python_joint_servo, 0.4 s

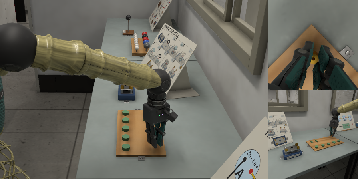R joints 129 34 36 91 -55 -64 -84, 821 -274 50, 1 0 -100, -89 -46 -1, 12. Torso joints 468. Camera 681 -1275 728, 6 90 -43, 100 -5 2
arm.servo_j([2.249, 0.590, 0.627, 1.588, -0.966, -1.111, -1.465])
arm.gripper.move(0.012)
torso.move(0.468)

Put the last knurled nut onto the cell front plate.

arm.servo_j([2.254, 0.530, 0.727, 1.610, -0.964, -1.163, -1.613])
arm.gripper.move(0.000)
